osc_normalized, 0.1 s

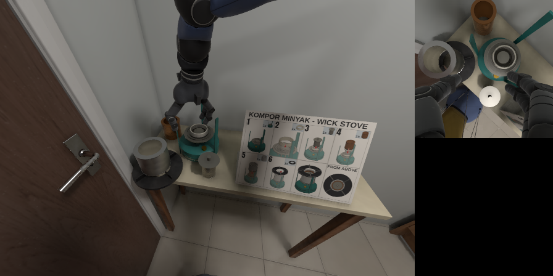R 578 134 231, 20 16 -97, 61 -79 0, 96, tips 0 -60 176, 15 59 178, -15 58 178. Base. Head 8 40. Camera 139 9 535, 76 10 -65, 13 -99 0

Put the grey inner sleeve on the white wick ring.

[-0.084, -0.074, -0.095, 0.011, -0.022, 0.066, -0.27, 0.000, 0.000, 0.000, 0.000, 0.000, 0.000, 0.000, 0.000, 0.000, 0.000, 0.000, 0.000, 0.000, 0.000]
